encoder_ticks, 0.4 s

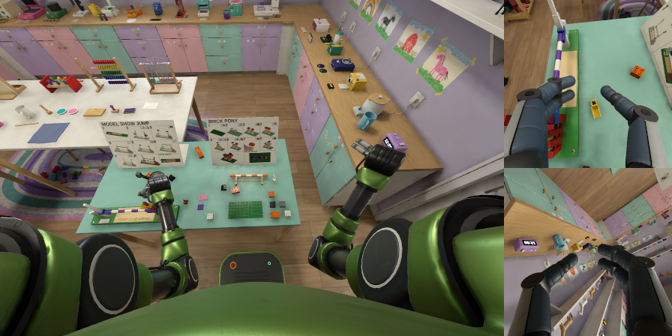R joints 31 4 134 160 92 103, 515 -473 1156, 83 -12 -54, 37 85 38, 29, tips 0 -24 146, 12 22 147, -12 22 146. L joints 22 -3 101 -18 -47 136, 482 517 917, -2 74 -67, 98 -11 -14, 37, tips 0 28 145, 12 -27 147, -12 -27 146. Torso joints 703. Base. Head -2 58. Camera 101 -3 1694, 53 -2 -85, -4 -100 0
2403,2091,3578,3872,3098,3222,29,0,-24,146,12,22,147,-12,22,146,2304,2012,3195,1843,1511,3599,37,0,28,145,12,-27,147,-12,-27,146,703,0,0,2048,2020,2709

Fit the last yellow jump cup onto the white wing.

2404,2090,3579,3873,3097,3222,28,0,-24,145,12,22,147,-12,23,146,2305,2084,2967,1814,1574,3633,37,0,28,145,12,-26,147,-12,-27,147,703,0,0,2048,2018,2709
